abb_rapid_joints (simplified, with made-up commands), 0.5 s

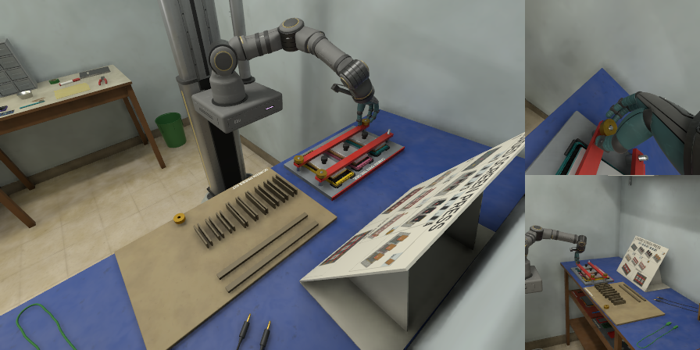R joints -64 77 -74 81 -69 -84 76, 502 288 838, 0 0 -100, 10 100 0, 33, tips 13 16 105, 20 62 105, 5 62 105. Torso joints 519. Base. Camera 947 -443 1288, -65 41 -64, 59 80 -9
MoveAbsJ [-64.4,77.3,-74.0,80.8,-68.8,-83.9,76.3], v10, fine, tool0;
g_MoveTo 33.2;
Set_thumb [13.4,16.4,104.6];
Set_index [20.1,62.2,105.3];
Set_middle [5.3,62.3,105.4];
Set_torso [519.1];
Set_base [0.0,0.0,0.0];

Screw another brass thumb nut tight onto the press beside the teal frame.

MoveAbsJ [-64.0,77.3,-74.0,80.2,-68.8,-83.8,76.5], v10, fine, tool0;
g_MoveTo 23.1;
Set_thumb [12.7,21.4,104.6];
Set_index [20.1,57.2,105.3];
Set_middle [5.3,57.3,105.4];
